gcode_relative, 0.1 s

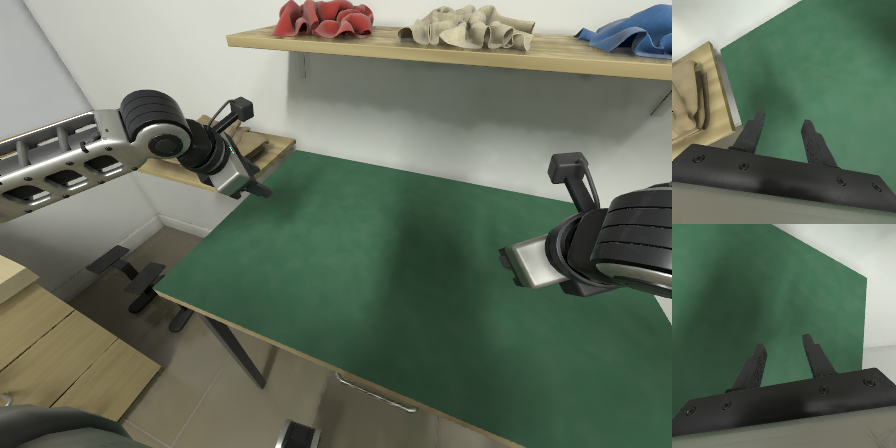R 410 -197 941, 63 -15 -77, 31 -86 42, 50. L 487 269 941, 63 -15 -76, -61 -70 -37, 51. Base. Head 14 44. Camera 120 20 1223, 70 17 -69, 24 -97 0

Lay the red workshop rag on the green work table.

T1 G91 G1 X0.0 Y0.0 Z11.7
T2 G91 G1 X0.1 Y0.0 Z11.8
